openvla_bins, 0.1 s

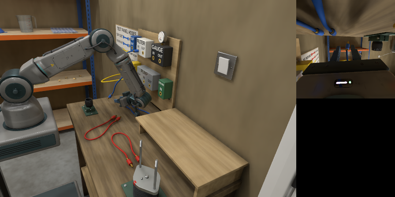R -175 6 1184, -67 0 74, -69 37 -62, 33. Camera 582, 5 -90 -43

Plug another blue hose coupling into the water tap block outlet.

125 126 130 131 121 131 77
